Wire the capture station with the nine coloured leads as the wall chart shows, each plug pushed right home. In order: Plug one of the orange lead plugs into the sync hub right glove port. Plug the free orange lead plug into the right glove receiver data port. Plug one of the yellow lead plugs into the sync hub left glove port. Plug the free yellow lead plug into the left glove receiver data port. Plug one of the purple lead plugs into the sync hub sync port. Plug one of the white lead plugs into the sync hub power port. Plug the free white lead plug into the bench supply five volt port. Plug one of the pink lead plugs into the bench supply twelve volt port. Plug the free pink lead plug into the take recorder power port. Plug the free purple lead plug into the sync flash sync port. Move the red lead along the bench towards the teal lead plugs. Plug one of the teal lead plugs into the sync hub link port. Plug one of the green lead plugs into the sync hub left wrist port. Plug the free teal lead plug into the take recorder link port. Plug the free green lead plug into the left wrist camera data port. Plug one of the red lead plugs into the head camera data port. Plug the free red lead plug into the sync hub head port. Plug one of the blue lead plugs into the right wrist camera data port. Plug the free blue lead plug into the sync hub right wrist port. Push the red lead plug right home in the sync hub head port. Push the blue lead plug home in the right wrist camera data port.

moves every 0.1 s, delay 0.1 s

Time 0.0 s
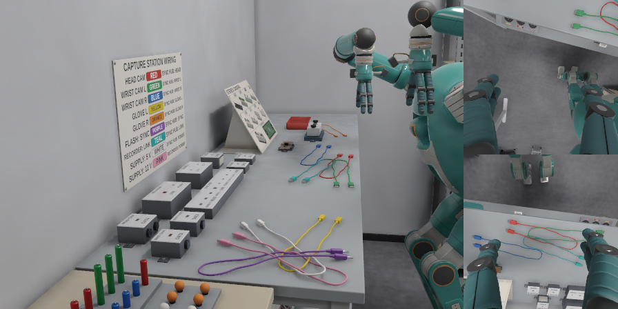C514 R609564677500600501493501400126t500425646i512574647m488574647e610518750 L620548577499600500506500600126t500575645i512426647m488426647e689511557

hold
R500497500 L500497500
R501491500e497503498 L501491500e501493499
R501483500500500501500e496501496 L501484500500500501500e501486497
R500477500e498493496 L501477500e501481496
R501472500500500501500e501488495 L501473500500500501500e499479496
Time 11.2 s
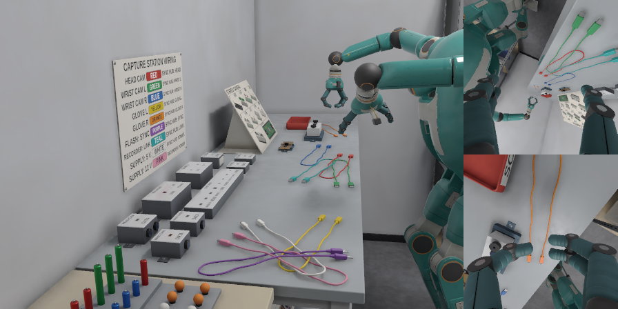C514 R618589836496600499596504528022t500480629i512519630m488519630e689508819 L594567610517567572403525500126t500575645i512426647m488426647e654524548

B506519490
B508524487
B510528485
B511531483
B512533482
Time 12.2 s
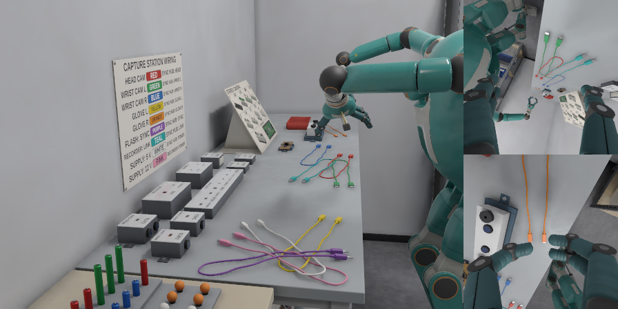C514 R622589814496600500599504516022t500480629i512519630m488519630e691508788 L570567592526567569404525512126t500575645i512426647m488426647e623524523

B510527486
B508522488
B506518490
B504513493
B503507496
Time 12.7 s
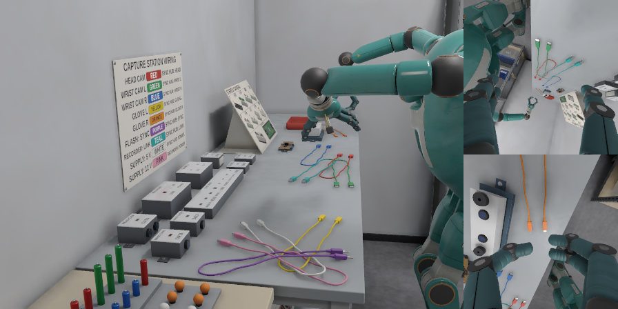C514 R623589805497600500599503512022t500480629i512519630m488519630e691508777 L561567587529567568405525516126t500575645i512426647m488426647e611524516

hold
hold
hold
hold
hold
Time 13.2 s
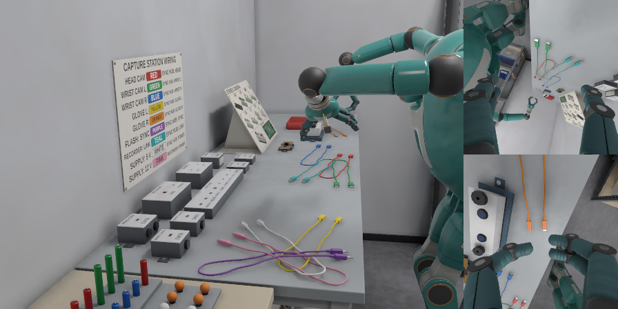C514 R623589806496600500599504512022t500480629i512519630m488519630e691508777 L561567587529567568405525516126t500575645i512426647m488426647e611524515

hold
hold
R501509501
R501520502
R501533503
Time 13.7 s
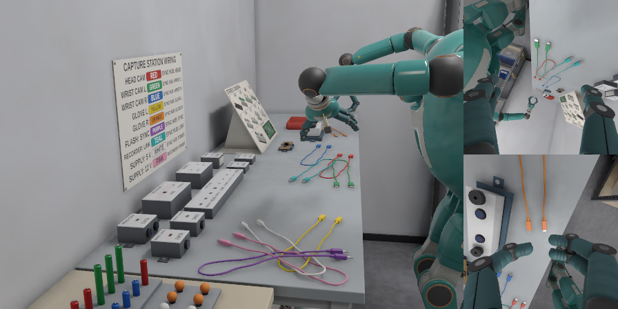C514 R623593806497600500599503512022t500480629i512519630m488519630e690510777 L561567587529567568405525516126t500575645i512426647m488426647e611524515

R502541503
R502536503
R502525502
R501512501
hold
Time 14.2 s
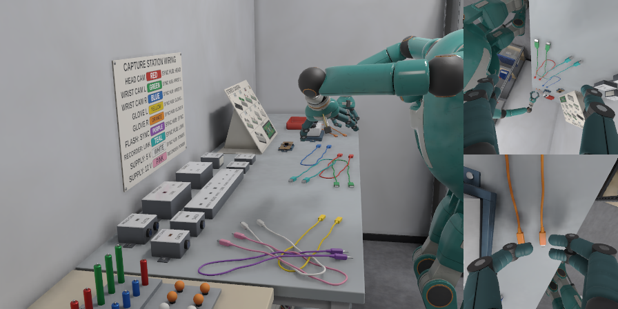C514 R624609807497600500599503512022t500480629i512519630m488519630e687518778 L561567587529567568405525516126t500575645i512426647m488426647e611524515

hold
R500505500500500499500
R501510500
R502514501
R503516502
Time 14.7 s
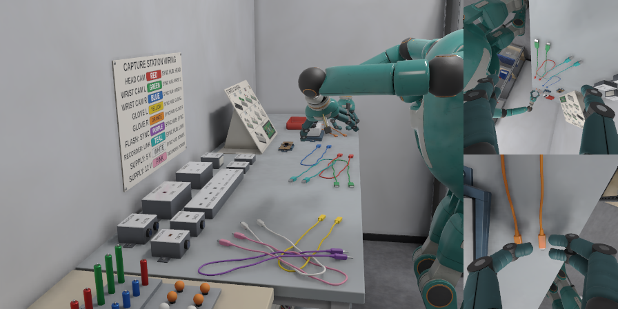C514 R625613807497600500599503512022t500480629i512519630m488519630e686520778 L561567587529567568405525516126t500575645i512426647m488426647e611524515

R502515501
R501511500
R501508500
R501506500
hold
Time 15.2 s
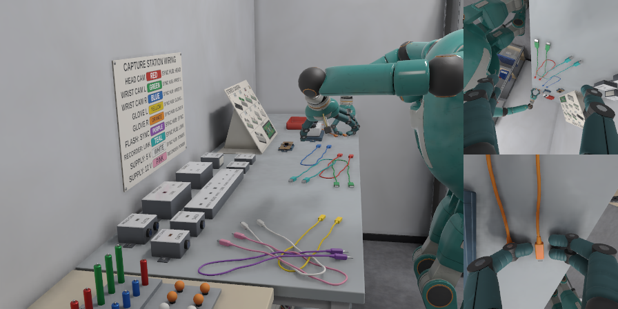C514 R625618808497600500599503512022t500480629i512519630m488519630e685523778 L561567587529567568405525516126t500575645i512426647m488426647e611524515

Rt500499501
R501504500
hold
Rt500505501i500496500m500496500
Ri500495500m500495500
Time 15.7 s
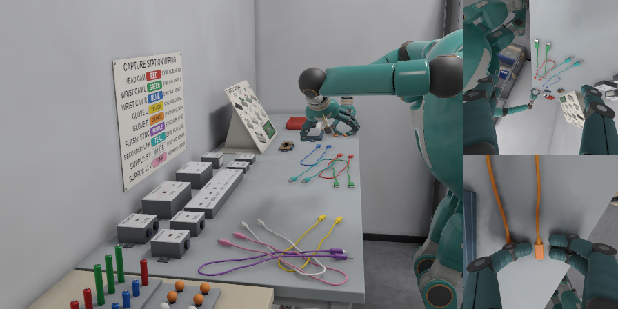C514 R625617808496600500599504512018t500482629i512517630m488517630e686523779 L561567587529567568405525516126t500575645i512426647m488426647e611524515

hold
Rt500504500i500495500m500495500
Ri500495500m500495500
Rt500503500i500495500m500495500
Rt500497501i500495500m500501500
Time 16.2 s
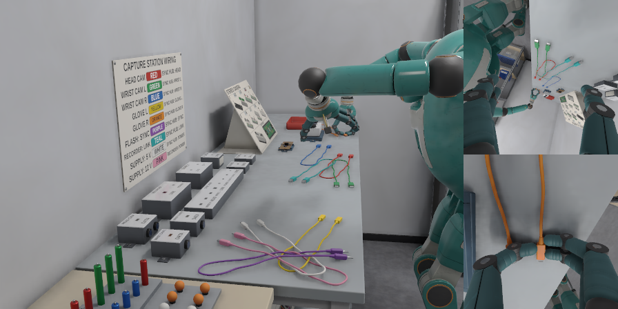C514 R625618808496600500599504512008t500487629i512511630m488512631e686523779 L561567587529567568405525516126t500575645i512426647m488426647e611524515

Rt500499501i500500501m500499500
Rt500507497i500495497m500493497
Rt500515491i500488492m500486492
Rt500520486i500483489m500482489
R500500499
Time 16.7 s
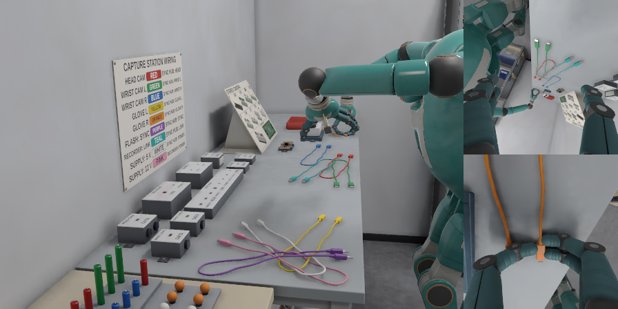C514 R625618808497600500599503512006t500487628i512509630m488512630e685523779 L561567587529567568405525516126t500575645i512426647m488426647e611524515

R500496499
R498489500t500520486m500481489
R495481501
R490475502
R484469505i500483489m500480488
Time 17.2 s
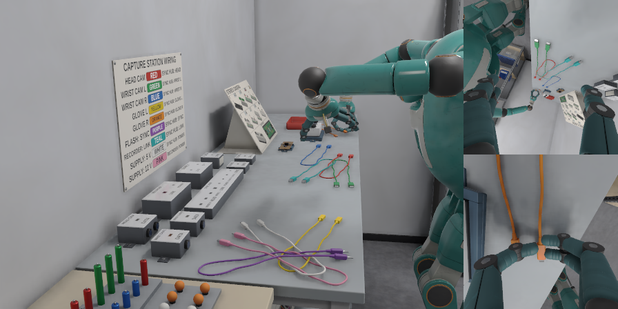C514 R623610808497600500599503512005t500488629i512509631m488512631e685520778 L561567587529567568405525516126t500575645i512426647m488426647e611524515

R477465507
R473464508
R473467508
R476472507
R483480504
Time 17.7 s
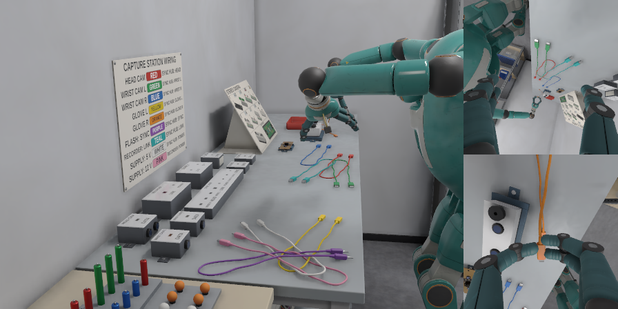C514 R609591812497600500599503512005t500488629i512508631m488512631e676520778 L561567587529567568405525516126t500575645i512426647m488426647e611524515

R489487503
R495494501
hold
R500500500
hold
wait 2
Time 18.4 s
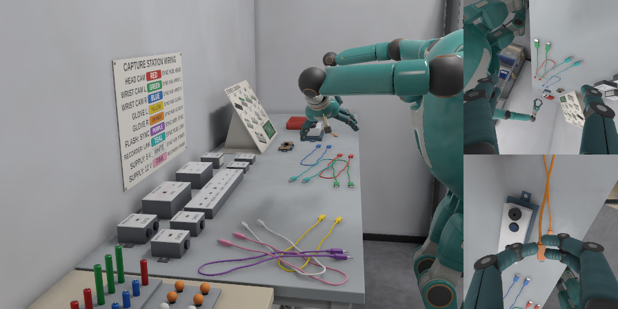C514 R607589812497600500599503512005t500488629i512508631m488512631e673520777 L561567587529567568405525516126t500575645i512426647m488426647e611524515

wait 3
B500501500
B500504500
B500506500
B501508500
B501511500
B501513500
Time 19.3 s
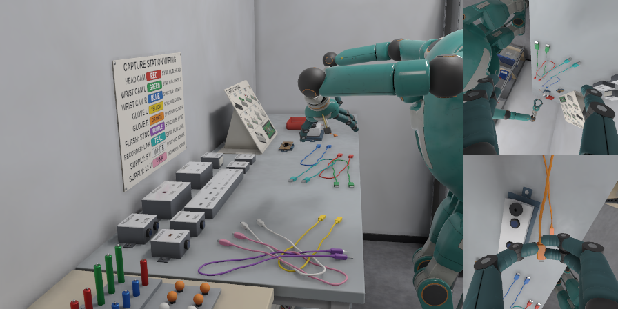C514 R606589809497600500599503512005t500488629i512508631m488512631e672520774 L560567584529567568405525516126t500575645i512426647m488426647e610524512

B501515500
B501516500
B501518500
B501520500
B502523500
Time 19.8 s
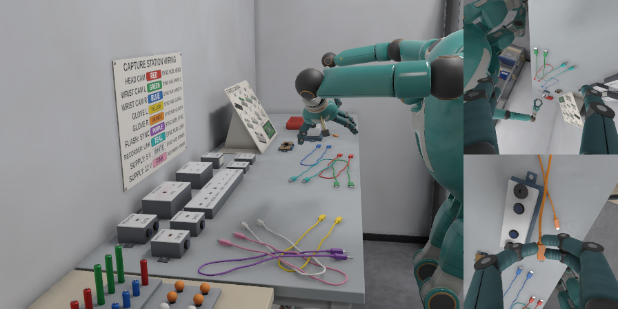C514 R603589800497600500599503512005t500488629i512508631m488512631e669520765 L557567575529567568405525516126t500575645i512426647m488426647e607524503

B502524500
B502526500
B502528500
B502529500
B502530500
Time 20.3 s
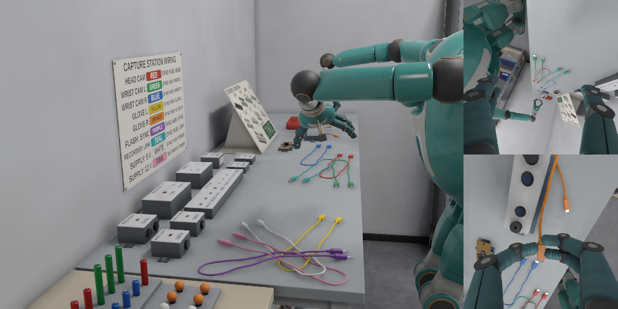C514 R598589785497600500599503512005t500488629i512508631m488512631e665520751 L553567560529567568405525516126t500575645i512426647m488426647e602524489

B502532500
B502533500
B502534500
B503535500
B503536500
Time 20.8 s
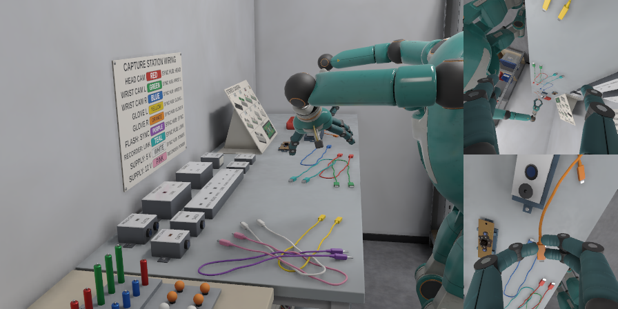C514 R592589766497600500599503512005t500488629i512508631m488512631e659520733 L546567541529567568405525516126t500575645i512426647m488426647e597524471

B503537500
B502538500
B502539500
B503539500
B503539500
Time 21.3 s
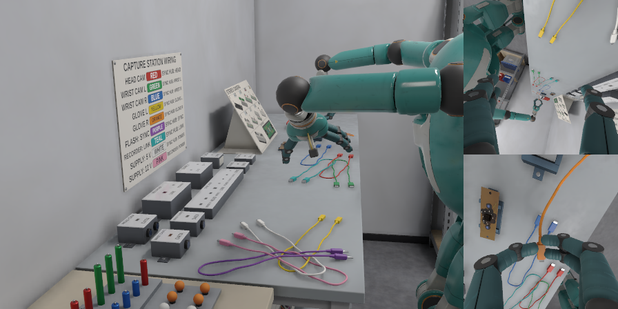C514 R585588745497600500599503512005t500488629i512508631m488512631e653520713 L540567520529567568405525516126t500575645i512426647m488426647e590524451

B503540500
B503540499
B503540499
B503539500
B502539500
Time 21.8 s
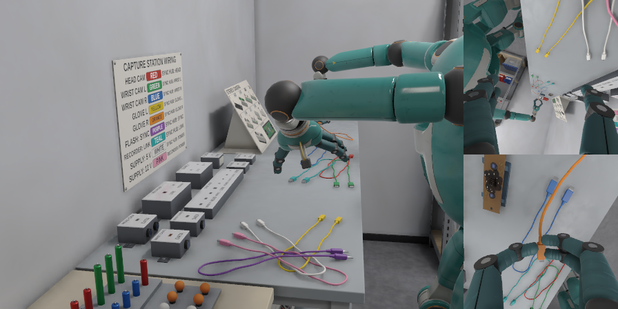C514 R579589726497600500599503511005t500488629i512508631m488512631e646520692 L534567501529567568405525516126t500575645i512426647m488426647e583524430

B502539500
B503539500
B503538500
B503537500
B502536500
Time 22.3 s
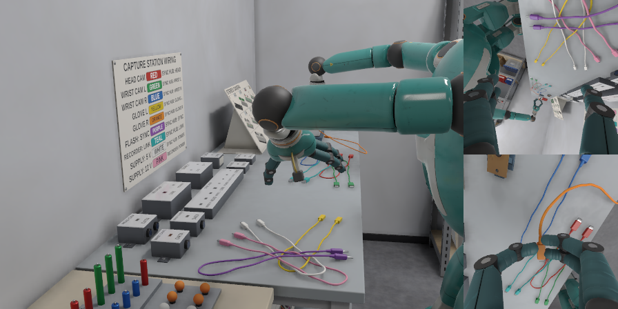C514 R572589704497600500599503511005t500488629i512508631m488512631e640520671 L526567479529567568405525516126t500575645i512426647m488426647e577524409

B502535500
B502534500
B503533500
B503532500
B502531500
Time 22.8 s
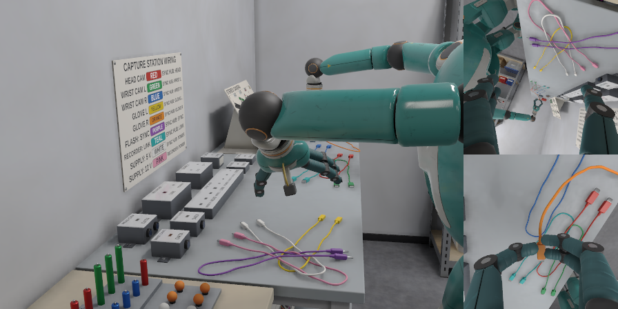C514 R567589688497600500599503511005t500488629i512508631m488512631e634520653 L521567463529567568405525516126t500575645i512426647m488426647e571524391

B502529500
B502527500
B501526500
B501524500
B502522500
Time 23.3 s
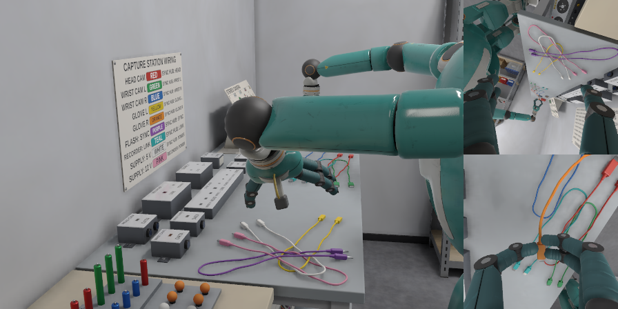C514 R563589674497600500599503511005t500488629i512508631m488512631e629520639 L517567449529567568405525516126t500575645i512426647m488426647e566524377

B502521500
B501519500
B501517500
B501514500
B501512500
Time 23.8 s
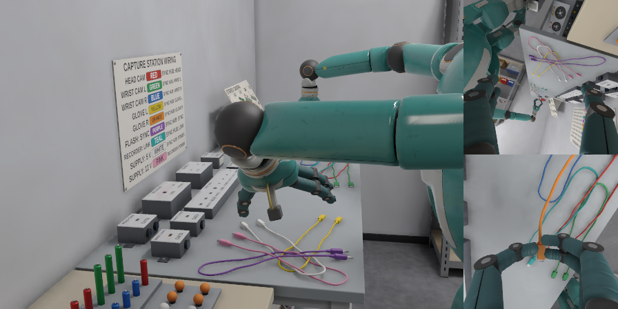C514 R559588664497600500599503511005t500488629i512508631m488512631e626520629 L514567439529567568405525516126t500575645i512426647m488426647e563524368

B501510500
B501509500
B500506500
B500504500
hold
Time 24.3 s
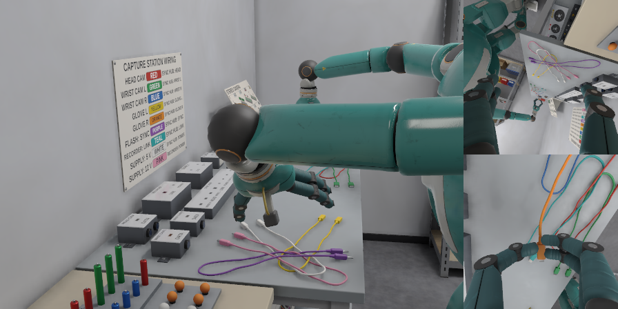C514 R558588660497600500599503511005t500488629i512509631m488512631e625520625 L512567435529567568405525516126t500575645i512426647m488426647e562524364

hold
hold
hold
hold
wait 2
R498500498501497502500
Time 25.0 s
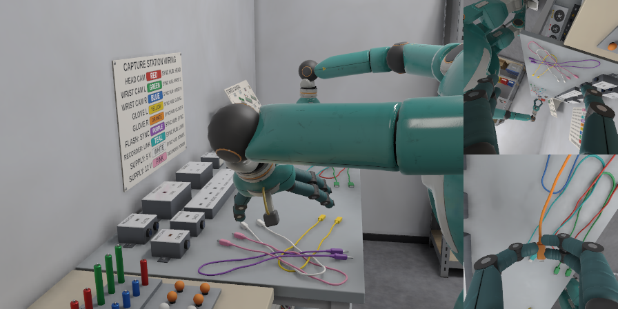C514 R558589660497600500599503511005t500488629i512509631m488512631e625520625 L512567435529567568405525516126t500575645i512426647m488426647e562524364

R495499495503493505500
R492497491506488508500
R489497488507484512500
R486496486508482514500
R485496486509481514500
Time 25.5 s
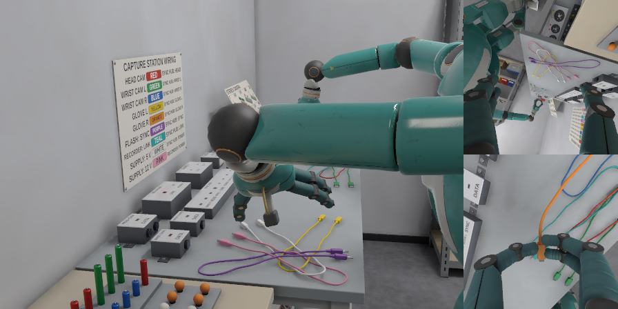C514 R552587654476597508590519540005t500488629i512509631m488512631e634515626 L512567435529567568405525516126t500575645i512426647m488426647e562524364

R485496485509480514500
R486497485509480515500
R486496486509480515500
R486496487509480515500
R485497487509480515500
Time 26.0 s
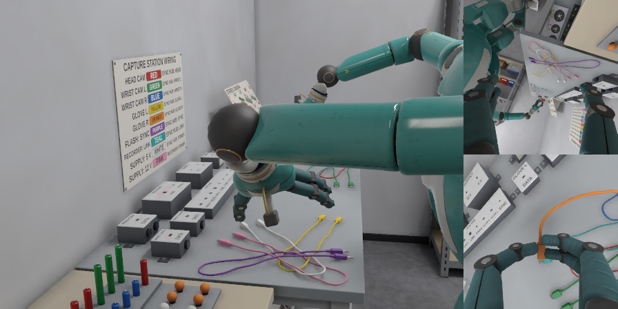C514 R543585646446584508560531574005t500488629i512509631m488512631e642510625 L512567435529567568405525516126t500575645i512426647m488426647e562524364

R485498486509480514500
R484497486508480514500
R484497486508480515500
R482498487509482515500
R480499487510485514500
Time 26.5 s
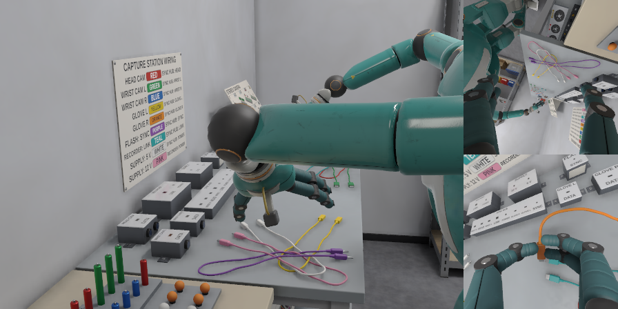C514 R535583638426567497524530592005t500488629i512509631m488512631e644513626 L512567435529567568405525516126t500575645i512426647m488426647e562524364

R483501490508491511500
R487502493505497507500
R488502495503499505500
R488502495503500504500
R488502495503501504500
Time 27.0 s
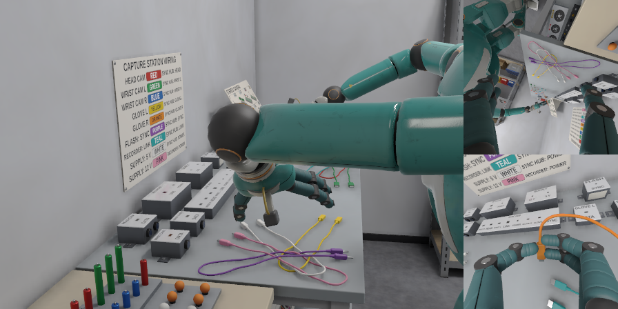C514 R527584634418557497513524596005t500488629i512509631m488512631e642518626 L512567435529567568405525516126t500575645i512426647m488426647e562524364

R487501494503500505500e487495500 Le501500500
R488503494502500504500e484492499
R489503494502500504500e481487498
R489503494502501504500e479485498
R489498497503501504500e482488498
